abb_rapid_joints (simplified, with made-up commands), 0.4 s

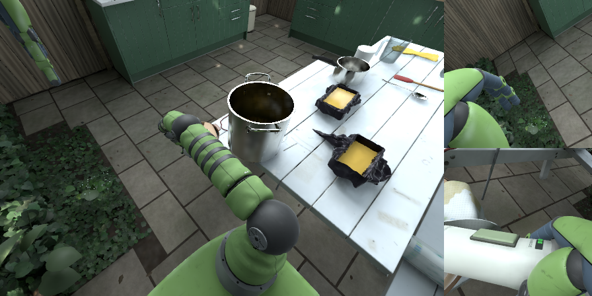R joints 3 84 -23 48 -16 70 154, 703 -365 141, 15 3 -99, -86 -49 -14, 42, tips 15 5 148, 22 63 140, 6 62 140. L joints -46 19 5 72 -42 79 49, 520 -33 897, 0 0 -100, -100 0 0, 118, tips 15 27 141, 23 -110 144, 6 -110 144. Torso joints 391. Camera 31 -51 1089, 47 -41 -78, -66 -75 0
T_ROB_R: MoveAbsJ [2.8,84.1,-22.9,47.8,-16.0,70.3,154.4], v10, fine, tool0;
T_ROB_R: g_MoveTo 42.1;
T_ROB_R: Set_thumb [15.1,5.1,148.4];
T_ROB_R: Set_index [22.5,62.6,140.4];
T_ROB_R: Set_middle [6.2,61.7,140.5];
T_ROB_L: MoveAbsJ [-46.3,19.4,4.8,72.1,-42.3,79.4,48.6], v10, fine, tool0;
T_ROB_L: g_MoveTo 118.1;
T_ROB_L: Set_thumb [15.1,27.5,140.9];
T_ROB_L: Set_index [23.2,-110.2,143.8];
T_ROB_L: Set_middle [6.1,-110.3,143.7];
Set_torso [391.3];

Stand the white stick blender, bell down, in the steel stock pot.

T_ROB_R: MoveAbsJ [1.0,77.7,-21.4,54.9,-18.6,70.3,153.3], v80, fine, tool0;
T_ROB_R: g_MoveTo 26.9;
T_ROB_R: Set_thumb [15.1,20.1,149.4];
T_ROB_R: Set_index [21.5,52.6,138.4];
T_ROB_R: Set_middle [6.2,57.7,139.7];
T_ROB_L: MoveAbsJ [-46.4,19.3,4.9,72.1,-42.3,79.5,48.6], v10, fine, tool0;
